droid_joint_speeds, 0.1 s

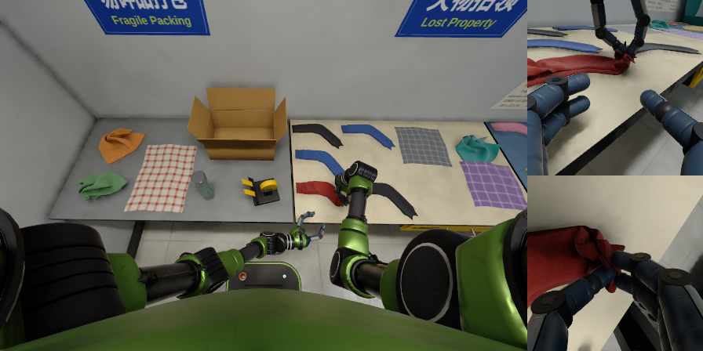R joints 20 3 86 15 -79 121, 441 -367 851, -29 -23 -93, -73 -57 38, 0, tips 0 -8 146, 12 5 148, -12 5 147. L joints -55 6 39 134 -50 -56, 350 -233 846, 67 -74 -9, -74 -67 0, 46, tips 0 32 145, 12 -31 147, -12 -31 146. Torso joints 760. Base. Head 0 62. Camera 97 -2 1747, 47 0 -88, 0 -100 0

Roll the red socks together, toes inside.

[-0.34, 0.30, -0.42, -0.50, -0.13, 0.37, 1.00, 0.000, 0.000, 0.000, 0.000, 0.000, 0.000, 0.000, 0.000, 0.000, 0.00, 0.00, 0.00, 0.00, 0.00, 0.00, 0.63, 0.000, 0.000, 0.000, 0.000, 0.000, 0.000, 0.000, 0.000, 0.000, 0.000, 0.000, 0.000, 0.00, 0.00, 0.00]
